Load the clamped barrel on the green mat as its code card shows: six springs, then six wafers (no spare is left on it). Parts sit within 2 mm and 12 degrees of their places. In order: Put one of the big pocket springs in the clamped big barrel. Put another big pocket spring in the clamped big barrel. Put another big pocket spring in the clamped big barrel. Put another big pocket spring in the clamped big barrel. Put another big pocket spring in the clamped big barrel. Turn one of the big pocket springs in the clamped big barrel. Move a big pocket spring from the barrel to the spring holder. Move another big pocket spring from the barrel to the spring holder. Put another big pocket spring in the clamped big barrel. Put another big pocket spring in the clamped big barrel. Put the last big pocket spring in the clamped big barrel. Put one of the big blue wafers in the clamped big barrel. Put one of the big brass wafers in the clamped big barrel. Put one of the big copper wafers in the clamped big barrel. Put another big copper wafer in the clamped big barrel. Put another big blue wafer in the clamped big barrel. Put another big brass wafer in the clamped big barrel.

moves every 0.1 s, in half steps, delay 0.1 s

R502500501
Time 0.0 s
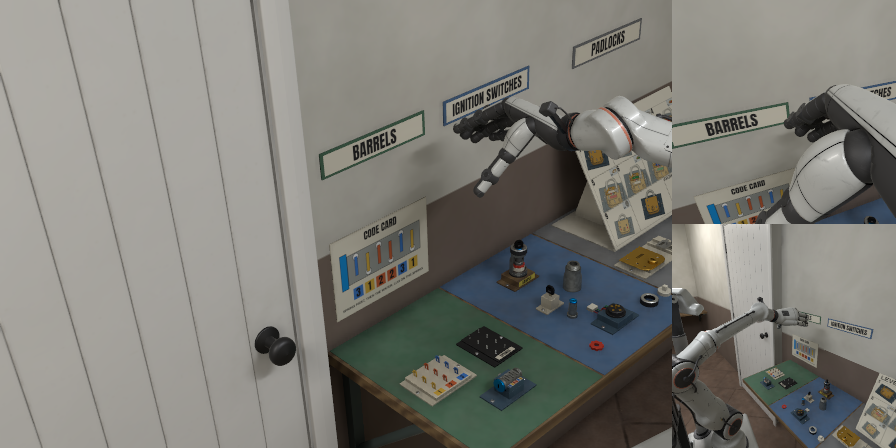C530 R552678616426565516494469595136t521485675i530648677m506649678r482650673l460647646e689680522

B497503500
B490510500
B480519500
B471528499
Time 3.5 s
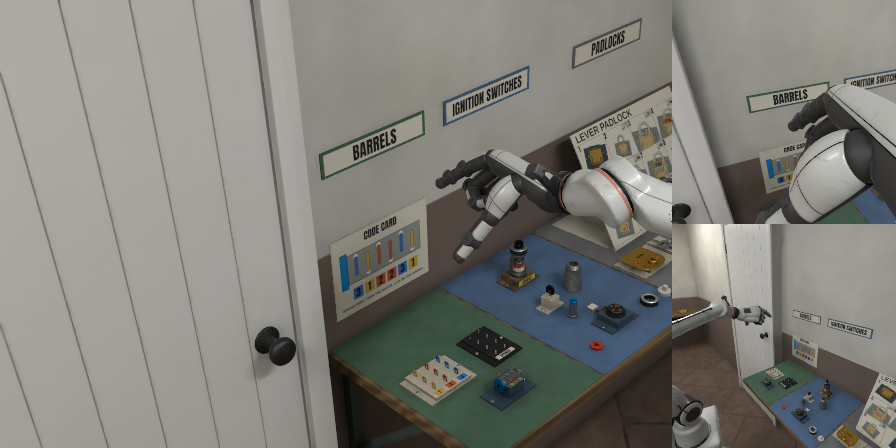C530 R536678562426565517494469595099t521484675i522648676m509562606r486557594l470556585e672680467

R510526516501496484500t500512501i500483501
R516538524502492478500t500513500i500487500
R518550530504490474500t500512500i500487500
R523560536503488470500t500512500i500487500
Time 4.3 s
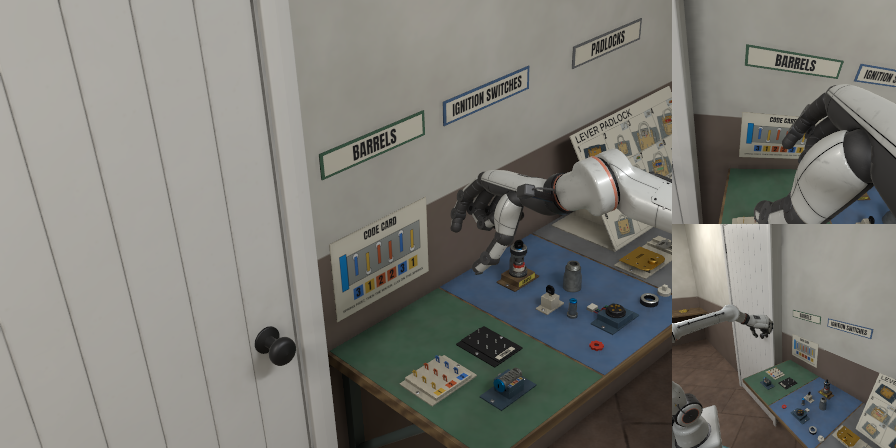C530 R544699573451587510470473591049t522514677i522608671m509562606r486557594l470556585e662677468

R530582545502478471500t500510487i502490493
R532586545504476474500t501509484i501490499
R532586545504476478500t500505488i501488500
R534588546504476480500t501507491i501489500
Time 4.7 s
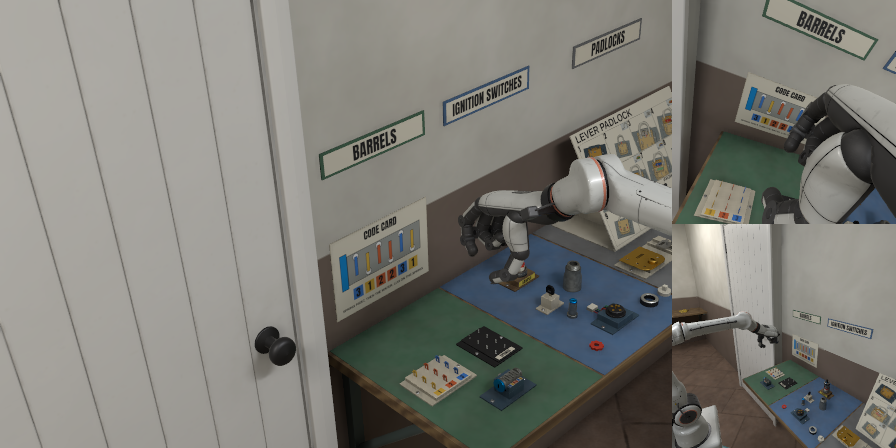C530 R551718582469595504449480584029t522528664i524594657m509561606r486557594l470556585e654675472

R535588544505476483500t502511495i501494500
R535588544506476487500t502510497i501497500
R535588544507476490500t501508499
R535588542511478491500t500507499i500499499
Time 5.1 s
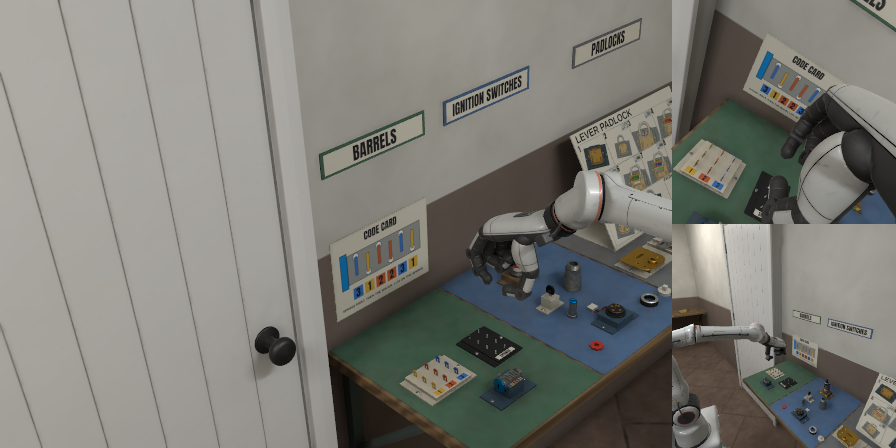C530 R560740593481598502430485570012t524540655i526585657m509561605r486557594l470556585e645673482

R532580539512480493500t500503499i500499499
R530570532510484495500t500500499i500497499m500500498r500501498l500500498
R525556526509488497500t500501500i499500500m500501500r500501500l500499500
R518538518507492498500t500505500l500499500
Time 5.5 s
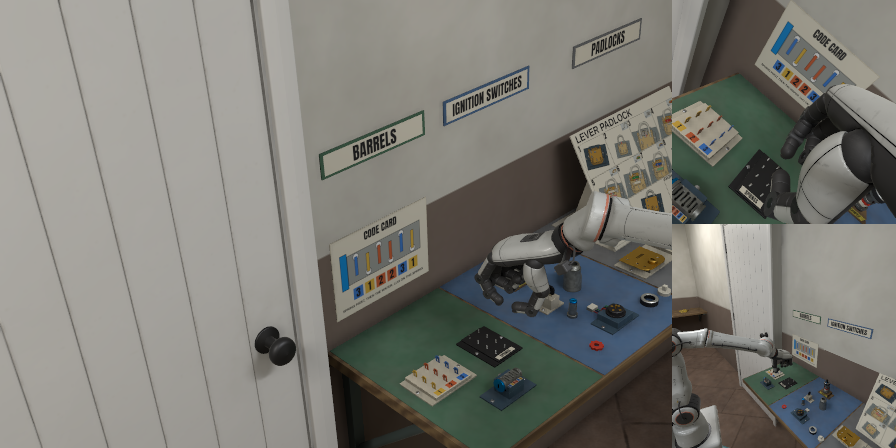C530 R566756601485599506421484559007t524544654i526583656m509561605r486557593l470556584e643673488

R510522509504496499500r500500501l500500501
Rt500501500i500498500m500500499r500500499l500501499
R502500499t500500499i500497499m500500497r500500496l501501497
Rt500500501i500499500m500500501r500499500l501500500
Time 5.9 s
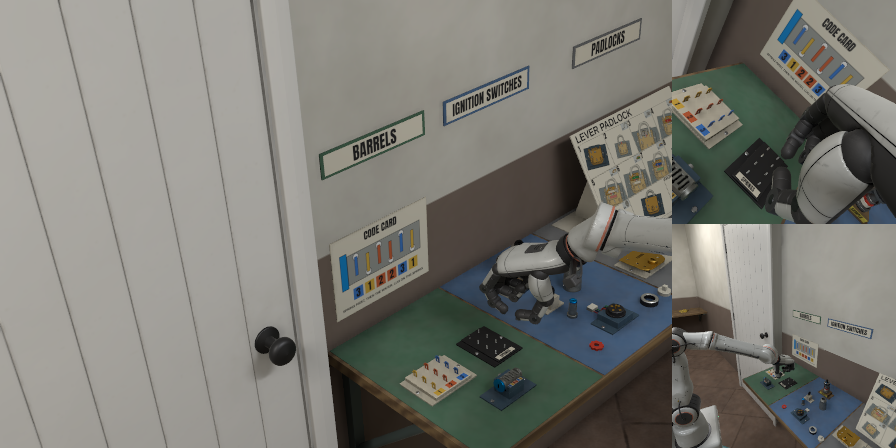C530 R568762604486599509418483555004t524548654i525584657m509562605r486558593l469555584e642673491

Rt500503500i500499499m500500499r500500499l501500499
Rt500502501i500501501m500500503r500500502l500500502
Ri500501500m500500502
Rr500500502
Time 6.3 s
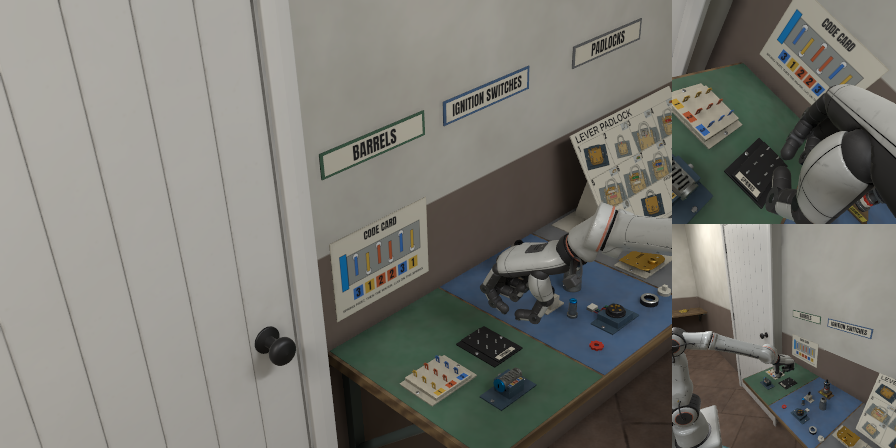C530 R568761604486599509419483555001t524549655i526583657m509561604r486557593l470556584e642673491

hold
R502498499
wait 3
R495512503
R488530505502498501500
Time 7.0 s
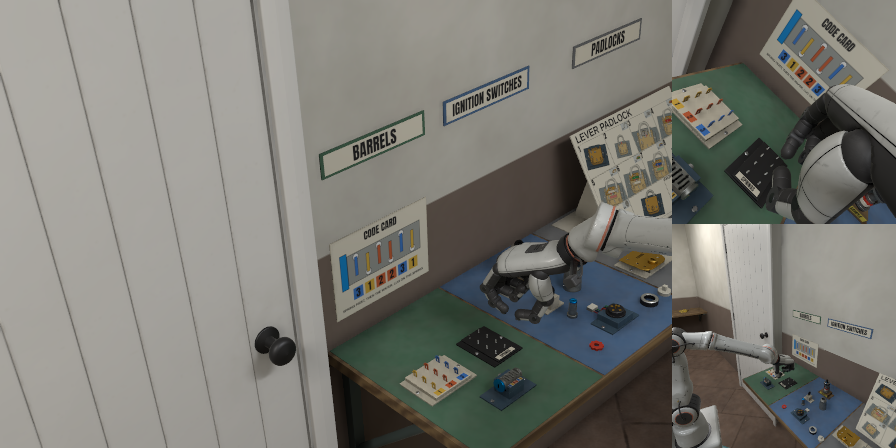C530 R568761604486599509419483555002t524549655i526584657m509561606r486557594l470556585e642673491

R481548507
R479556508
R479562506
R482558505502498501500
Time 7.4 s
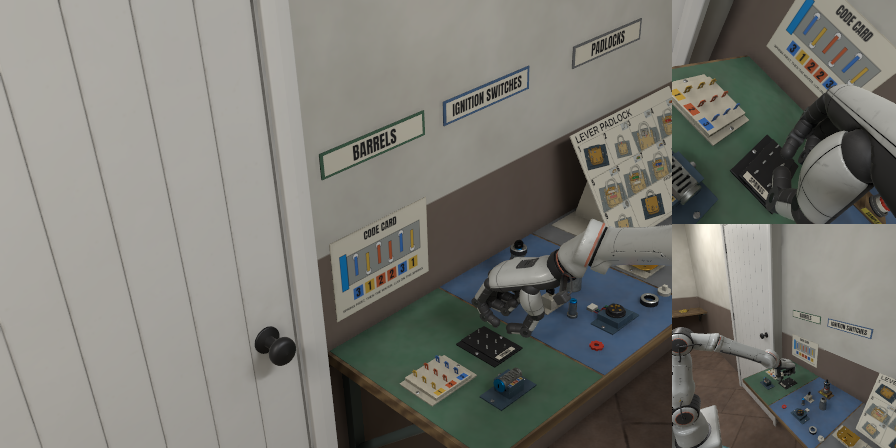C530 R564773606486599510418483555002t524549655i526584657m509562606r486557594l470556585e639674497

R489542501
R496528499
R501514498
hold
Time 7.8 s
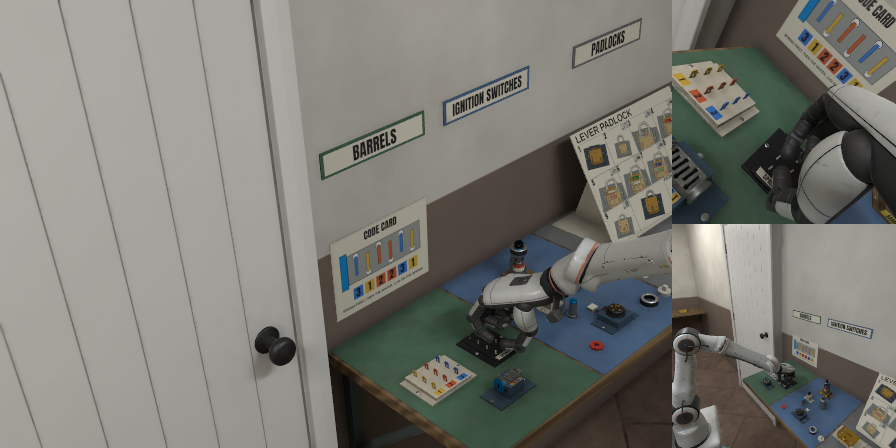C530 R562782606486598510417483554002t524549655i526584657m509562606r486557594l470556585e637675502

hold
hold
R499500496
R498504493
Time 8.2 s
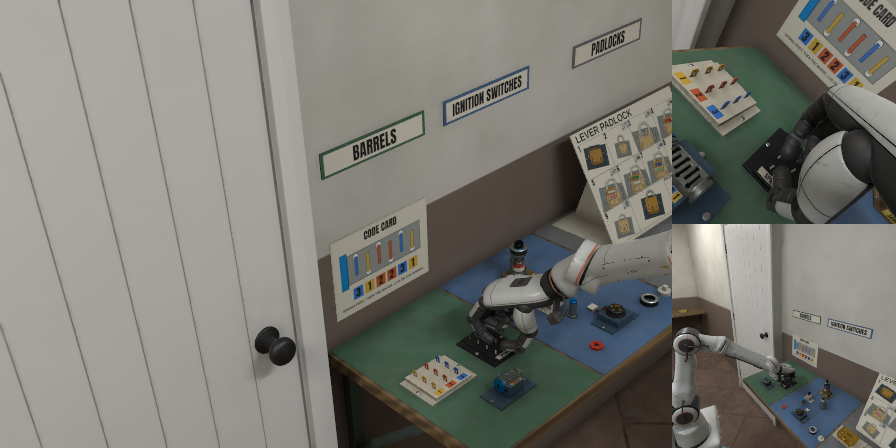C530 R562782606485598510418482554002t524549655i526584657m509562606r486557594l470556585e637675503

R498506493
R497506495
R497506495
R498506493
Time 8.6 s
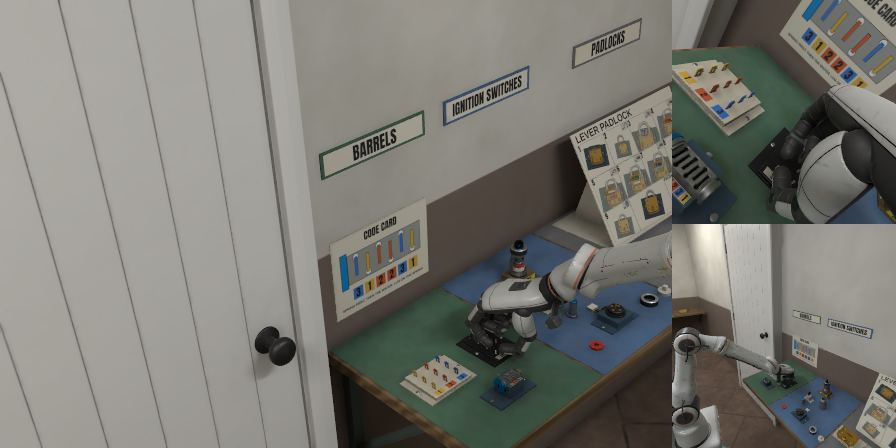C530 R561783605485598510418482554002t524549655i526584657m509562606r486557594l470556585e636675503

hold
R501500498
hold
Rt500505500i500495500
hold
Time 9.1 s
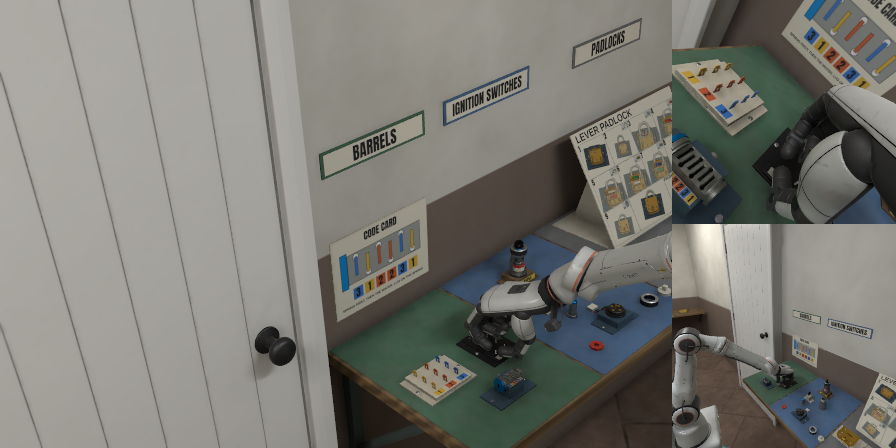C530 R560784604485598510418482554002t524550655i526584657m509561606r486557594l470556585e636675503

Rt500505500i501495500
Rt500504500i501495500
Rt500503500i501495500
Rt500504500i500495500
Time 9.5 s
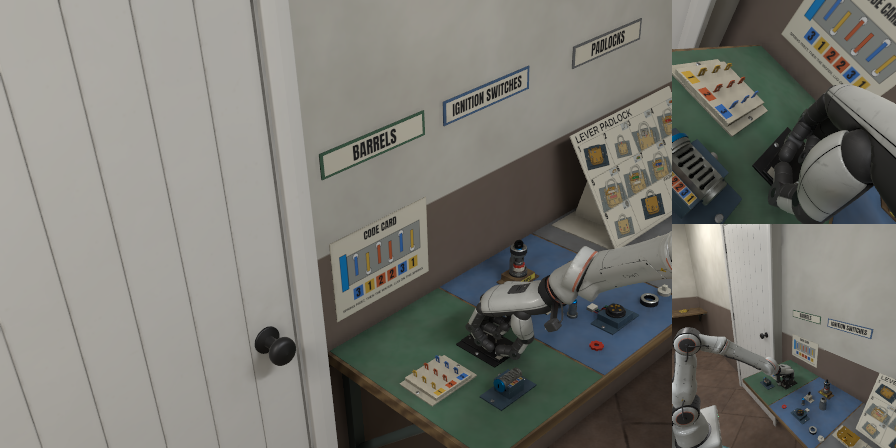C530 R560784604485598510418482554000t524556655i527577657m509561606r486557594l470556585e636675503

Rt500501499i500499499m500500499
Rt500503498i500497498m500500496r500500497l501500497
Rm500500495r500500496l501500496
Rm500500495r500500496
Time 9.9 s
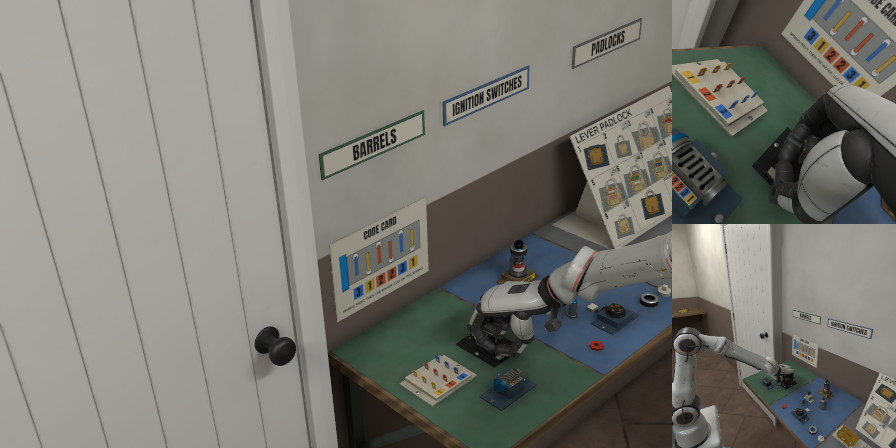C530 R560784604485598510418482554000t524557655i526575657m509562602r486557591l470556582e636675503

Rm500500496r500500496l500501497
R502498501r500501497l500501497
Rm500500498r500501497
R502496501
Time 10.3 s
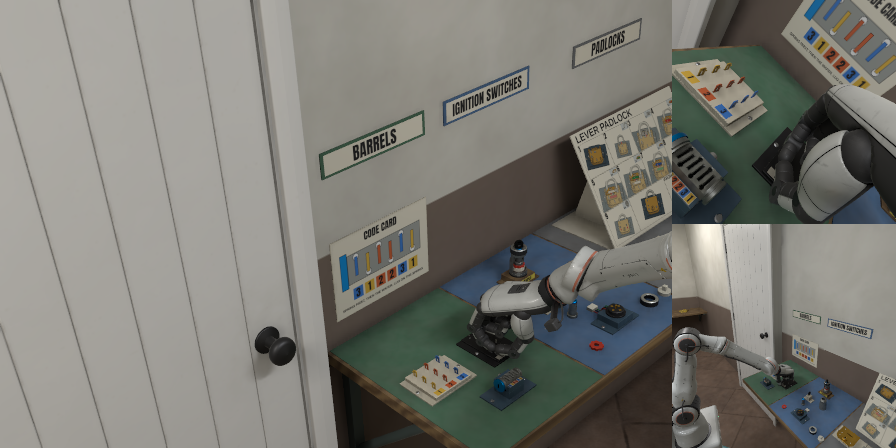C530 R560784604485598510418482554000t524557655i526575657m509562598r486558587l470557579e636675503

R502494501
R502492501
R502492501
R502486501
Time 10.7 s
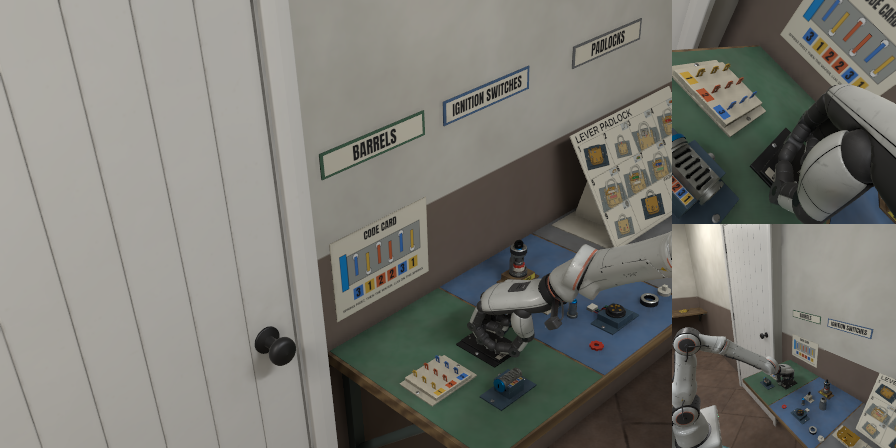C530 R561783605485598510418482554000t524557654i526575656m509562597r486558586l470557578e636675502

R502476501
R502466501
R502466501
R502474499
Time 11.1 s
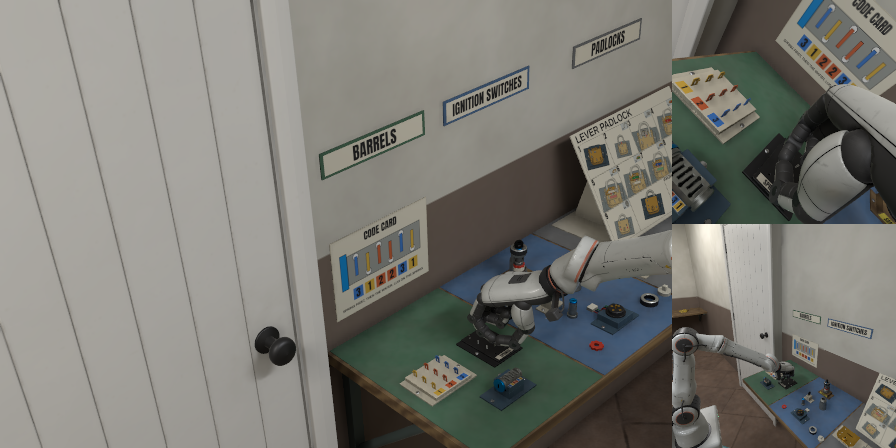C530 R561778605485598510418482554000t524557654i526575656m509562597r486558586l470557578e637674501

R502486499
hold
R502500501
hold
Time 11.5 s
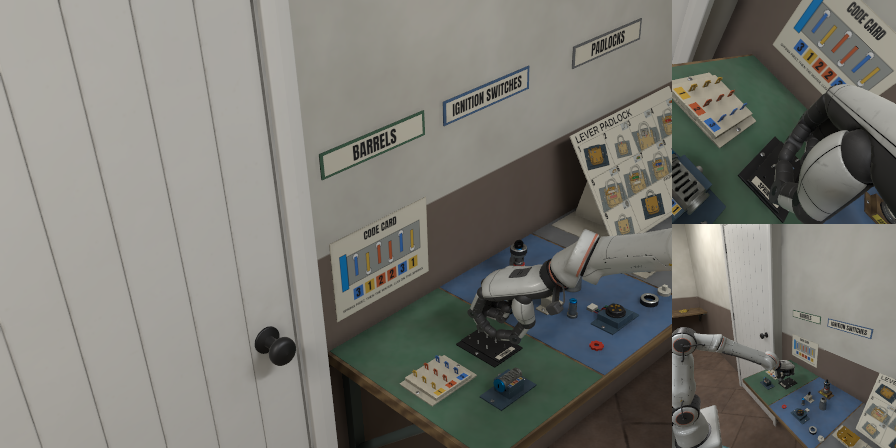C530 R561775605485598510418482554000t524557654i526575656m509562597r486558586l470557578e638674499

R500494492
R502486480
R501482461501496502500
R498484443499490502500
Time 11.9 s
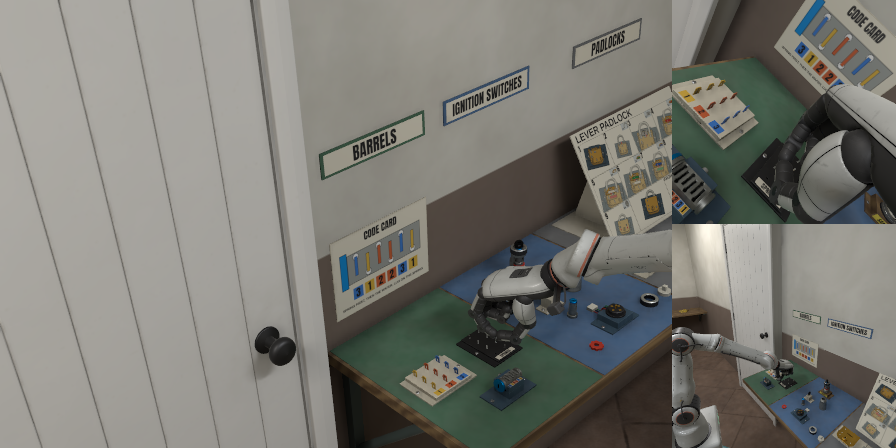C530 R561773601485598511417481553000t524557654i526575656m509562597r486558586l470557578e640674495

R496490430500484500500
R494496421501480498500
R494500421498480499500
R496502430498482499500
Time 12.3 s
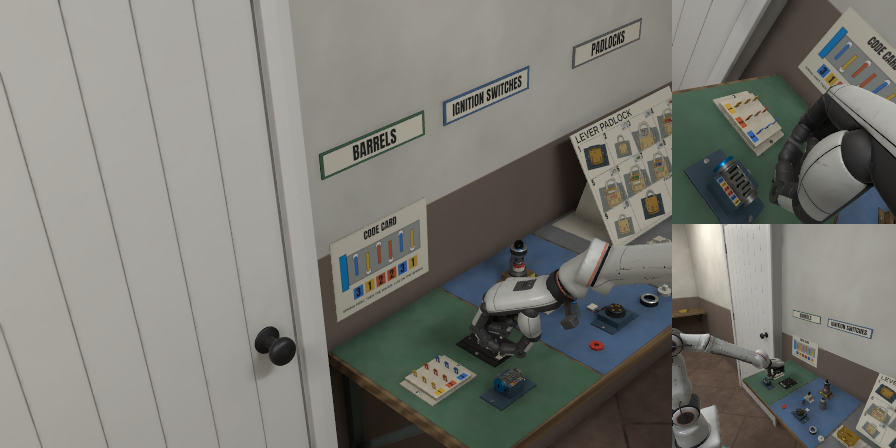C530 R559772586484598510412481543000t524557654i526575656m509562597r486558586l470557578e643673487

R498508445498484499500
R498514466498490501500
R499514483498494501500
R500508494
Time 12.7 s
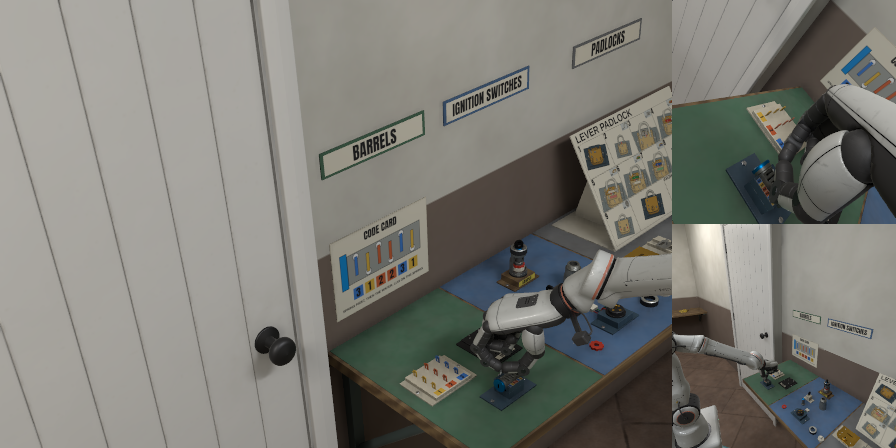C530 R558774576483598508408481535000t524557654i526575656m509562597r486558586l470557578e646673482

hold
R502498501498500499500
hold
hold
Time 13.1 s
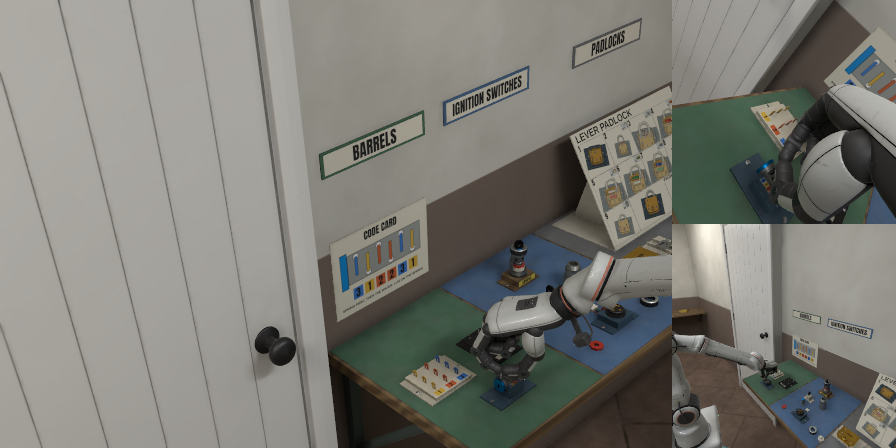C530 R558775576483598507408482534000t524557654i526575656m509562597r486558586l470557578e645673483

R500502500
hold
R502502501
R502502501
hold
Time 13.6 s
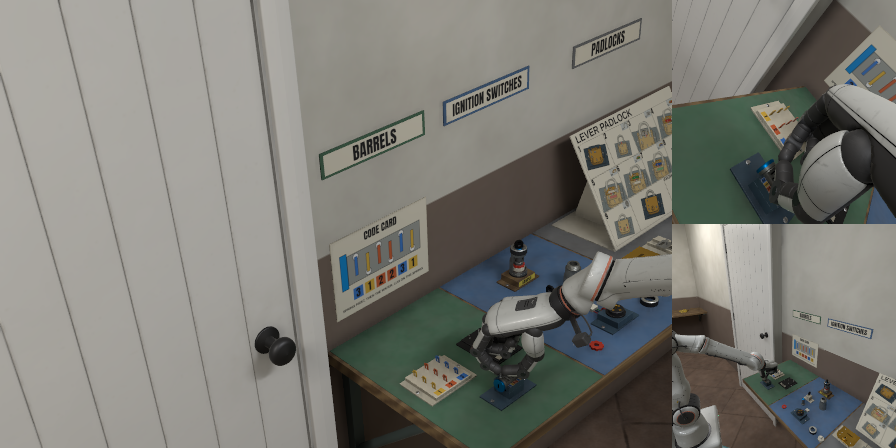C530 R558775576483598507408482534000t524557654i526575656m509562597r486558586l470557578e645673483

R501502498
R502502499
R502502501
R502504501
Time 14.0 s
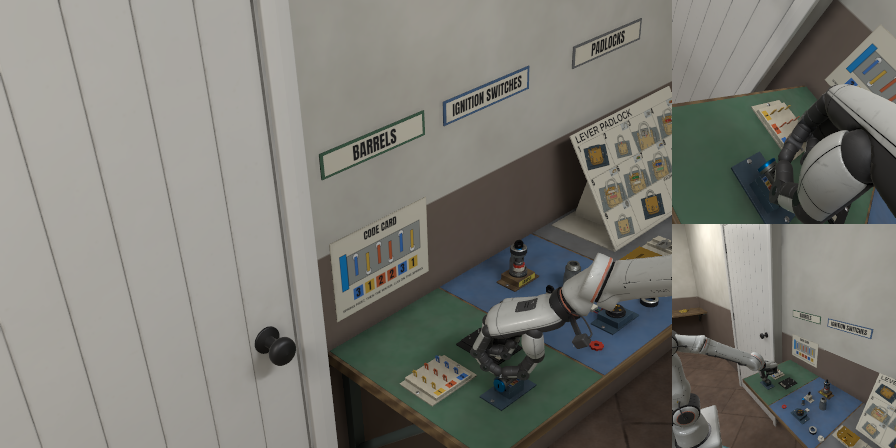C530 R558776576483598507408482534000t524557654i526575656m509562597r486558586l470557578e645673483

hold
R501502498m500500499
hold
hold
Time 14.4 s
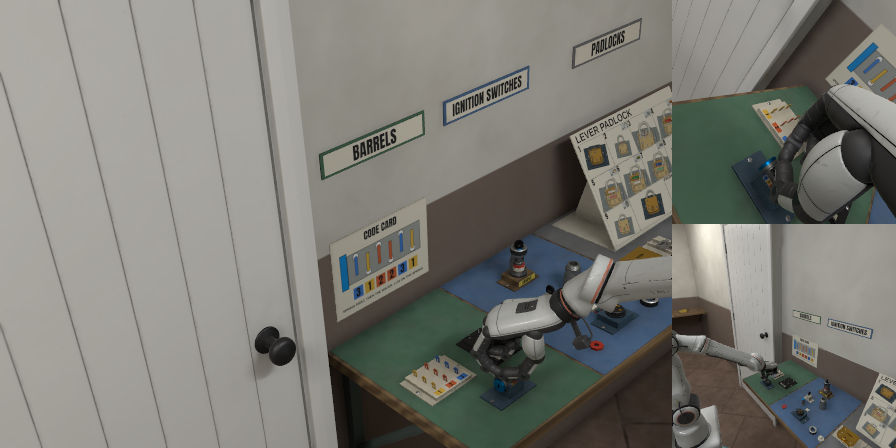C530 R558777576483598507408482534000t524558654i526575656m509562597r486558586l470557578e645673484

hold
Rt501500500i500500499m500500502r499500501l500500501
Rt500495500i499505500m500499504r500500503l501499503
Rt500492500i499508500m499498506r499501505l501498504
Rt500492501m499499505r500501505l501498504
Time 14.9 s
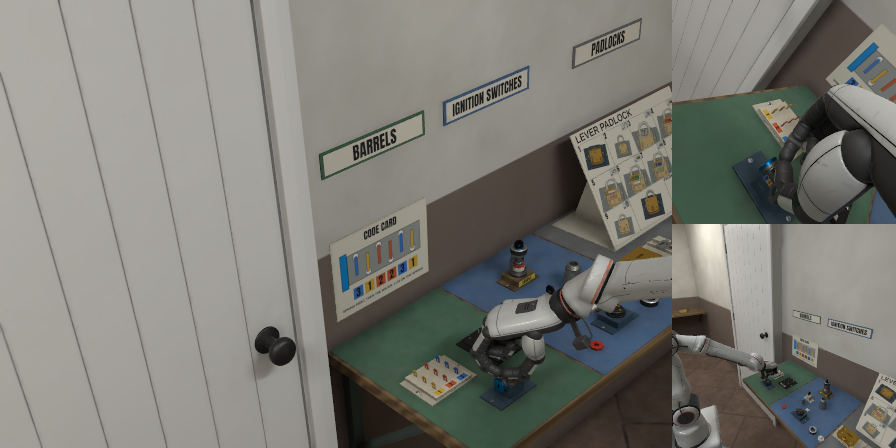C530 R558777576483598507408482534000t524556654i526578656m510561600r486558589l470556580e645673484

Rt500494501r500500503l500500503
R502496501t500498501m500501502r500499502
R503482503m500501502l500501501
R503470509500502500500t500501500m500501502r500499501l500500501
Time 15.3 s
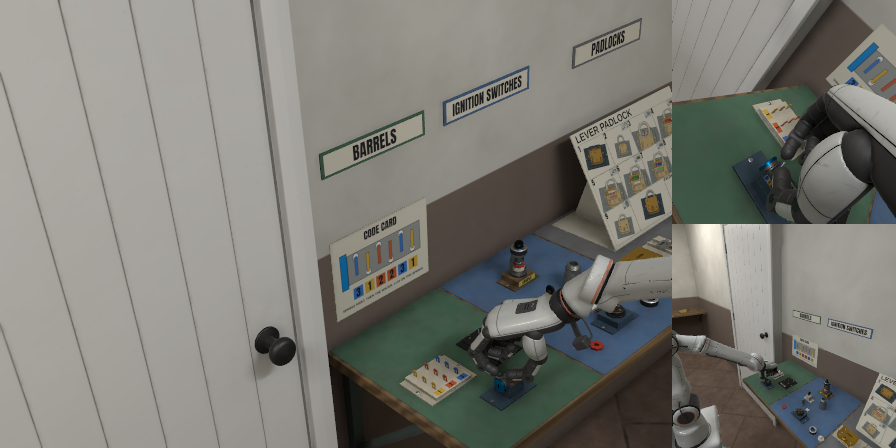C530 R558776576483598507408482534002t524549655i526583656m509561604r486557593l470556584e645673483

R508478530500506500500
R514496552500510500500
R519508575500514500500
R521512590500516500500
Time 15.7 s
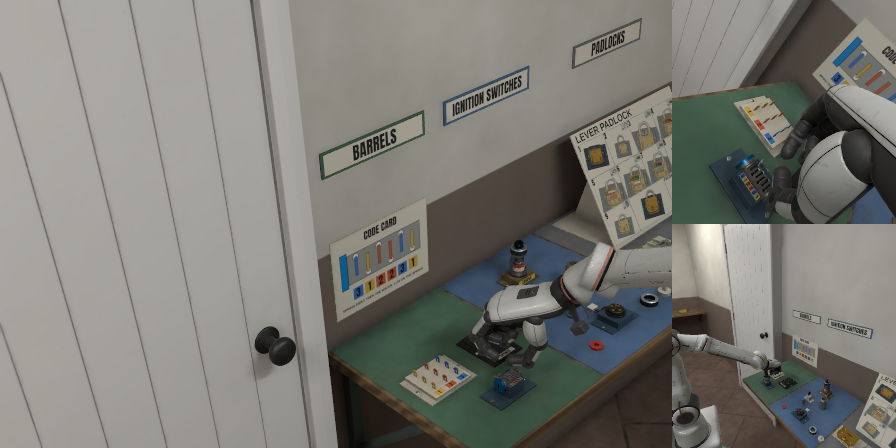C530 R561773584483598507410482539002t524550655i526584656m509561605r486557594l469555585e644673485

R522512592502518501500
R523512590502518501500
R519514575502514501500
R515520561502512499500
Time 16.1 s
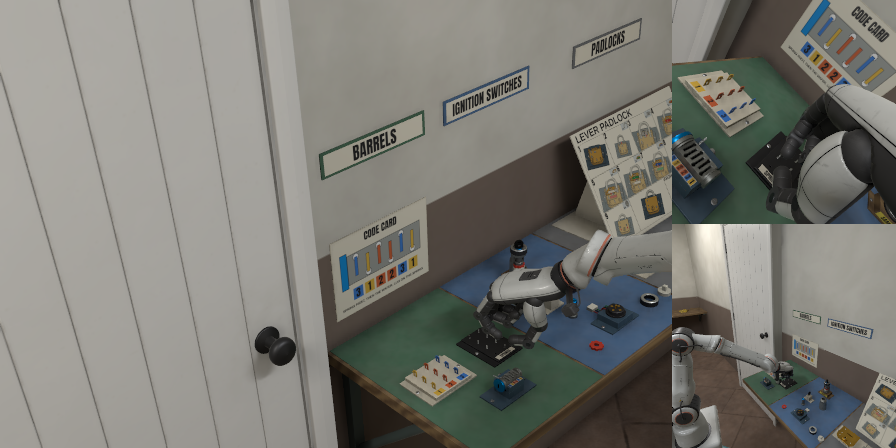C530 R566776604484598509415482550002t524550655i526584656m509561605r486557594l469555585e639674498

R509524534502508499500
R503522509
R501514498
hold
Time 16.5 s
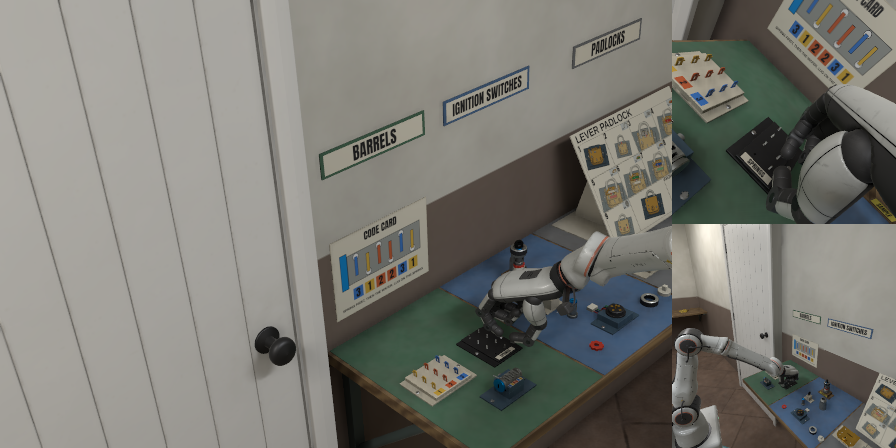C530 R567781611485598509418482554002t524550655i526584656m509561605r486557594l469555585e637675505

R501498498
hold
hold
R499502498
R497506495
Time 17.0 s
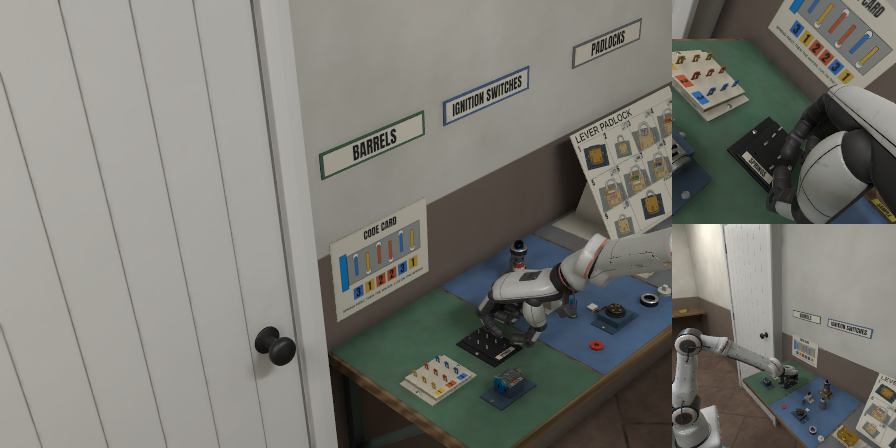C530 R567782611485598510418482554002t524550655i526584656m509561605r486557594l469555585e637675505

R498508493
R498506493
R498504493
R498504493
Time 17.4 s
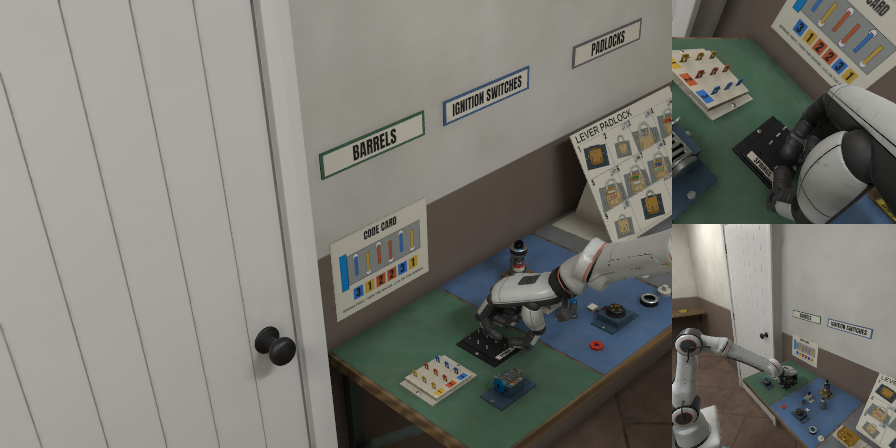C530 R566783610485598510418482554002t524550655i526584656m509561605r486557594l469555585e637675505

R499504496
hold
hold
Rt500503500i500497500
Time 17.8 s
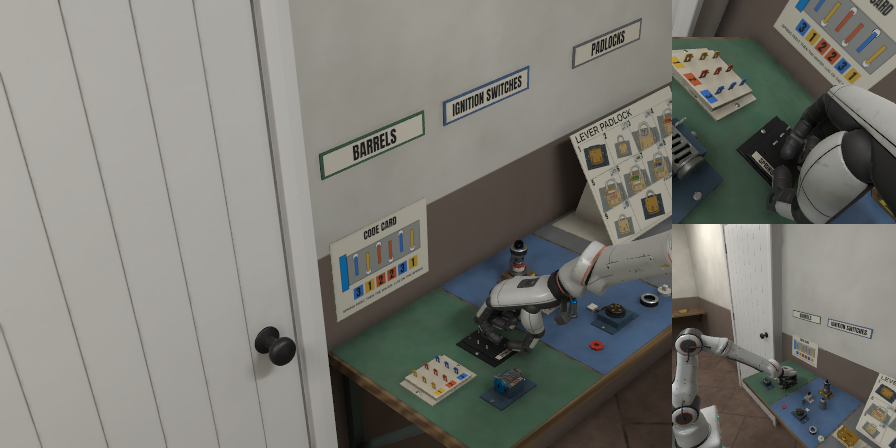C530 R566784609485598510418482554002t524550655i526584656m509561605r486557594l469555585e636675505

Rt500505500i500495500
hold
Rt500504500i501495500
Rt500503500i501495500m499501500
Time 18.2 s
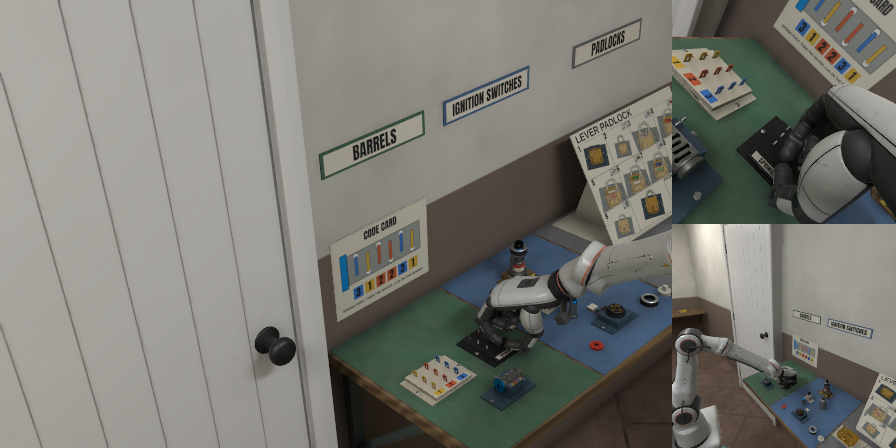C530 R566784609485598510418482554000t524554655i526580657m509561605r486557594l469555585e637675505

Rt500503500i501495500
Rt500504500
Rt500501499i500498499r500500499l501500499
Rt501502498i501497498m500500496r500501497l501501497
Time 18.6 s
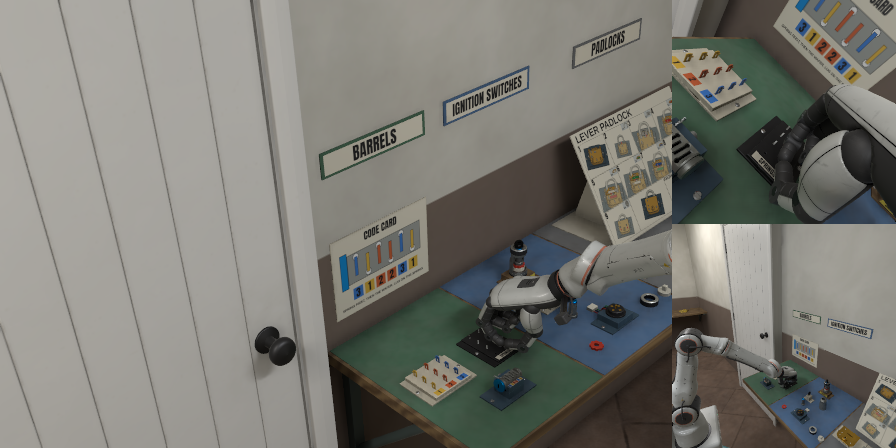C530 R566784609485598510418482554000t524557655i527576657m508562605r486557594l469555585e637675505

Rr500500496l501501496
Rt500502499i500497499m501500495r500500496l500500496
Rm501500496r500501496l500501497
R502496501
